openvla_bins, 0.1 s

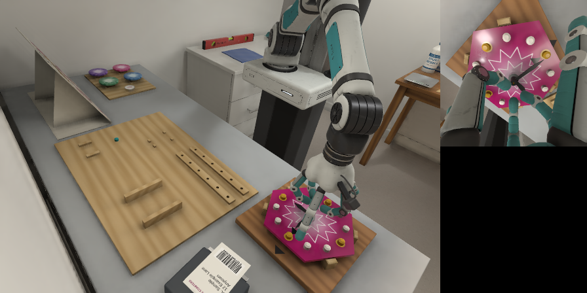R 229 141 639, -8 79 60, -62 -51 59, 24, tips 0 -21 132, 113 -37 129, 12 16 132, -12 16 132, -112 -36 130. Base. Camera 1378, 8 -79 -60

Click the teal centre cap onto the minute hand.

123 126 130 128 127 127 40 128 128 128 128 128 128 128 128 128 128 128 128 128 128 128 128 128 128
